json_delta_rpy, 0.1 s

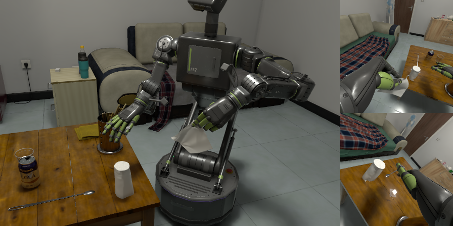R 555 -157 731, 16 -6 -99, 93 -34 17, 0, tips 56 104 75, 22 114 121, 4 124 122, -18 145 97, -40 123 85. L 603 133 884, -11 -64 -76, -98 18 -1, 0, tips 15 -39 125, 18 -52 126, 6 -45 63, -10 -43 56, -22 -42 51. Camera 1427 360 1323, -84 -33 -43, -39 92 5

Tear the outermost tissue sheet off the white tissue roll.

{}
